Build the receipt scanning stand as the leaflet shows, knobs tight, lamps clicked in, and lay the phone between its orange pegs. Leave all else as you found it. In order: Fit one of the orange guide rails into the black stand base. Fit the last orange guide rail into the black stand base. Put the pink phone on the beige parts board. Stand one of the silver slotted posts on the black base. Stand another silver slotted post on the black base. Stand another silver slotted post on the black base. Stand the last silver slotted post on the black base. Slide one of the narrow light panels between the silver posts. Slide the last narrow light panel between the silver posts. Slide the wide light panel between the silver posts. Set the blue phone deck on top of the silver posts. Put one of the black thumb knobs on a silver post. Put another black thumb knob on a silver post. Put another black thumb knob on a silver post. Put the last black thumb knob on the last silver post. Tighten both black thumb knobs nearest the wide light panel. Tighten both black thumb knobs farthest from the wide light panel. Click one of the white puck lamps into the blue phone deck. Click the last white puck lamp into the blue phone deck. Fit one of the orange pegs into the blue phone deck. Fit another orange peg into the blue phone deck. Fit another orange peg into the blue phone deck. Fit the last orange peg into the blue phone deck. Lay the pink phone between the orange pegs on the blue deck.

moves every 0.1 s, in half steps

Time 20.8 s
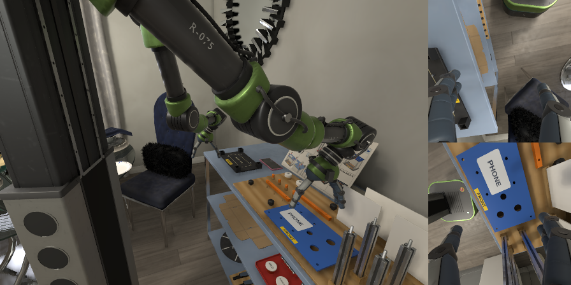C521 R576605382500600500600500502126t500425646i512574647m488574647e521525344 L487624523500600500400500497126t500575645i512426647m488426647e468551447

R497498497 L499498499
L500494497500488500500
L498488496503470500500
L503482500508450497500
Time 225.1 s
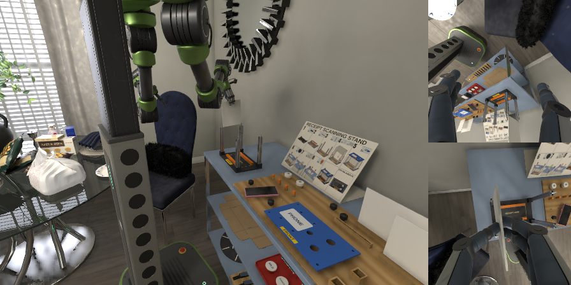C521 R528560583534594496527486405000t500494645i512509645m488509646e495538491 L404569609530594485546500589126t500575645i512426647m488426647e409565537

hold
R497500497
R498504496
R498508496
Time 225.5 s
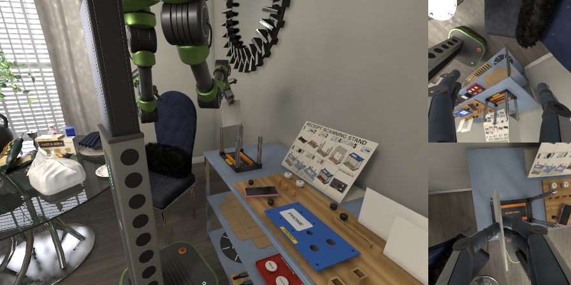C521 R527560583534594496527486405000t500494645i512509645m488509646e495538491 L404569609530594485546500589126t500575645i512426647m488426647e409565537

R498510496
R498508496
hold
R496504496
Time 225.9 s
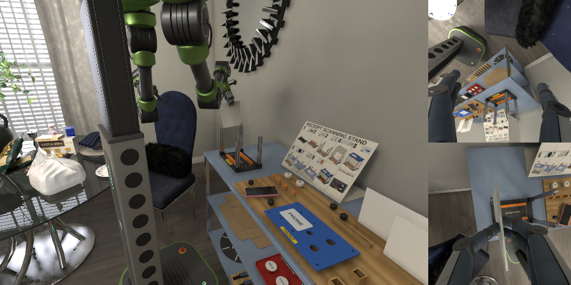C521 R527562583534594496527486405000t500494645i512509645m488509646e495539490 L404569609530594485546500589126t500575645i512426647m488426647e409565537

R497504497
R497506497
R500506497
R506508497500502503500
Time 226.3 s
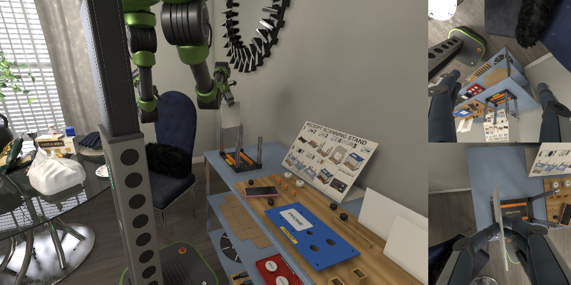C521 R527563583534594496527486405000t500494645i512509645m488509646e495539490 L404569609530594485546500589126t500575645i512426647m488426647e409565537

R508506497500502506500
R508504497
R506502497499500504500t500520490m500479489
hold
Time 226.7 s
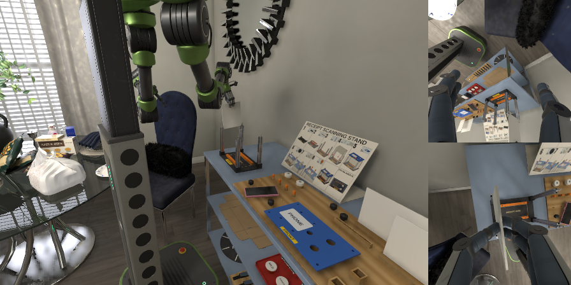C521 R528563583532595495527486405000t500494645i512509645m488509646e496539490 L404569609530594485546500589126t500575645i512426647m488426647e409565537

hold
hold
R501500496
R501494496
R500490494
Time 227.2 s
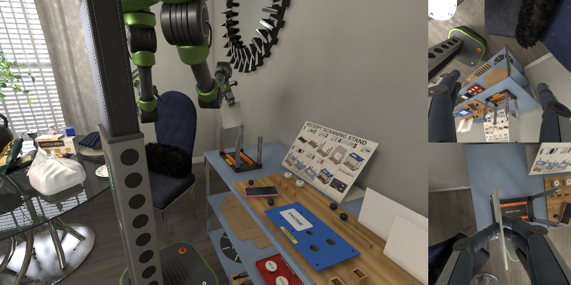C521 R528563583531595495527486405000t500494645i512509645m488509646e496538491 L404569609530594485546500589126t500575645i512426647m488426647e409565537

R498486496
R497482494
R494480495
R494482495
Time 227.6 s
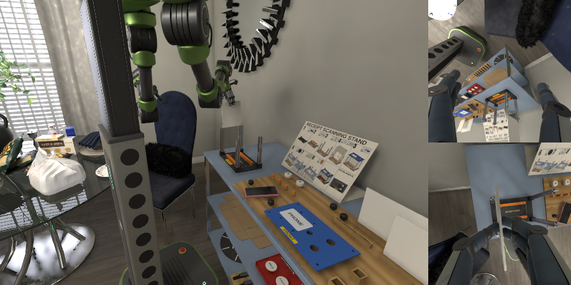C521 R528561583531595495527486405000t500493645i512508645m488508646e496538491 L404569609530594485546500589126t500575645i512426647m488426647e409565537

hold
hold
hold
R500498497
hold
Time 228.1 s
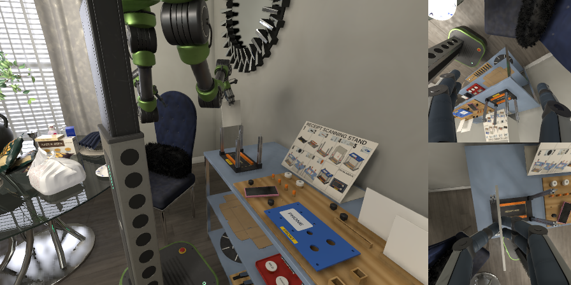C521 R528560583531595495527486405000t500493645i512508645m488508646e496538491 L404569609530594485546500589126t500575645i512426647m488426647e409565537

hold
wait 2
R501478496510498501500
R503460494517494502500
R504464493519494504500
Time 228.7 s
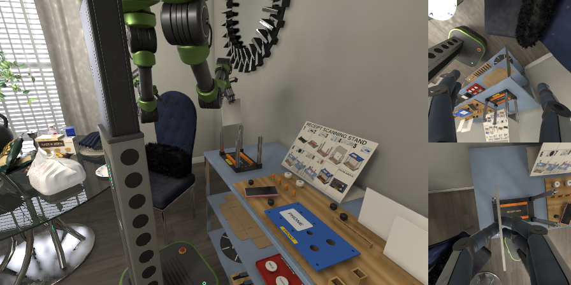C521 R528557583531595500528491405000t500493645i512508645m488508646e496538490 L404569609530594485546500589126t500575645i512426647m488426647e409565537

R501482493
R500502494t500521488i500481490m500480489
R498514496
R500518497
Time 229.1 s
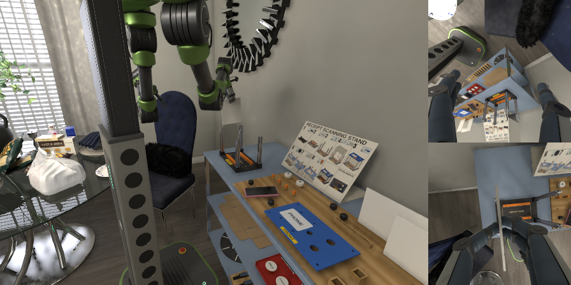C521 R528557583529595504530495405000t500493645i512509645m488508646e497540489 L404569609530594485546500589126t500575645i512426647m488426647e409565537

R500518497
R500514497
R498510496
hold
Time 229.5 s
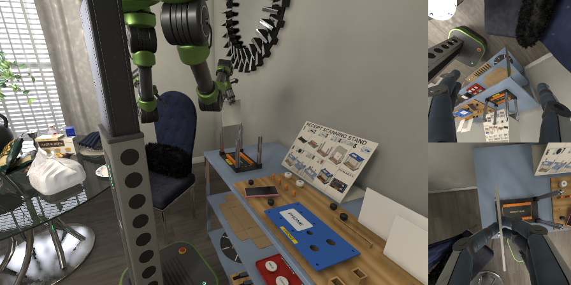C521 R528559583529595504530495405000t500493645i512509645m488508646e496541488 L404569609530594485546500589126t500575645i512426647m488426647e409565537

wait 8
R500498497
R501498496
R501502496
R501504496
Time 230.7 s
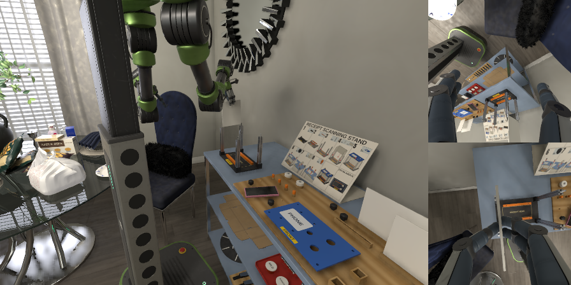C521 R528560583529595504530495405000t500493645i512509645m488508646e496541487 L404569609530594485546500589126t500575645i512426647m488426647e409565537

R500508497
R500510497
R497508497
R496506496
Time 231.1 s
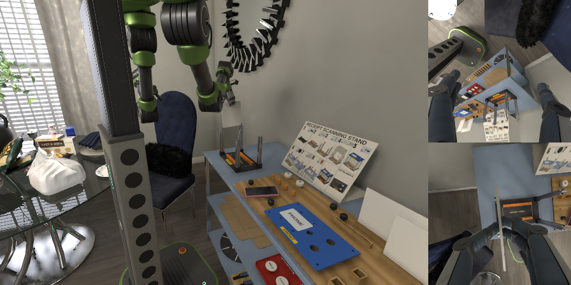C521 R528561583529595504530495405000t500493645i512509645m488508646e496542487 L404569609530594485546500589126t500575645i512426647m488426647e409565537

R496504496
R497504494
R498506496
R500508497
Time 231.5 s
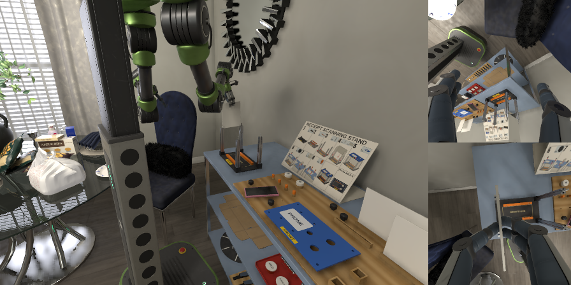C521 R528562583530595504530495405000t500493645i512509645m488508646e496542487 L404569609530594485546500589126t500575645i512426647m488426647e409565537

R501508499499500501500
R504506498497500503500
R504504498
hold
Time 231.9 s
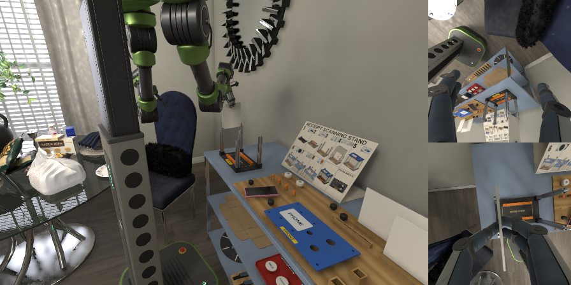C521 R528564583528596503530494405000t500493645i512509645m488508646e497542487 L404569609530594485546500589126t500575645i512426647m488426647e409565537

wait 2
Ri500482491
hold
R500498497
R504508498500500503500
R508520500499500507500
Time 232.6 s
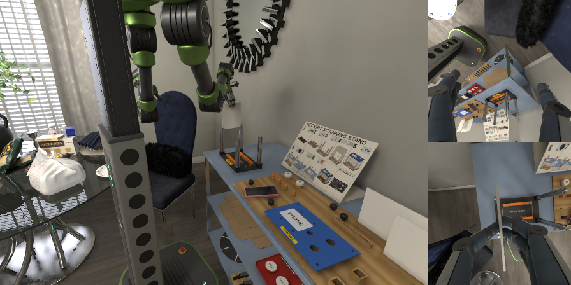C521 R529564583528596503530494405000t500494645i512509645m488508646e497541487 L404569609530594485546500589126t500575645i512426647m488426647e409565537

R508538500
R506552500
R503570497
R501582496
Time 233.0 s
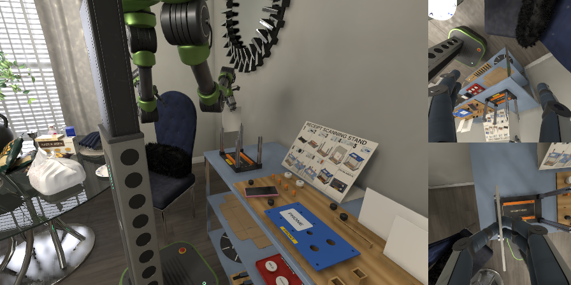C521 R530571584525597502530494405000t500493645i512509645m488508646e498542486 L404569609530594485546500589126t500575645i512426647m488426647e409565537

R498592496
R498594496
R500592497
R500588497
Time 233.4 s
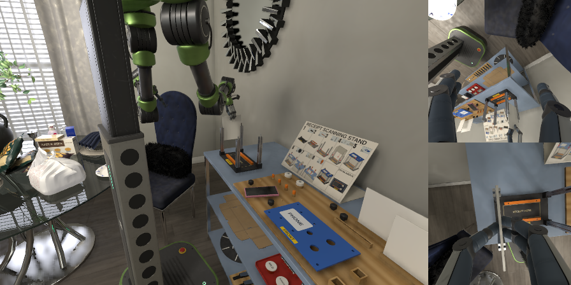C521 R530586583525597502530494405000t500493645i512509645m488508646e497545484 L404569609530594485546500589126t500575645i512426647m488426647e409565537

R498582496
R498574496
R498562496
R498550496
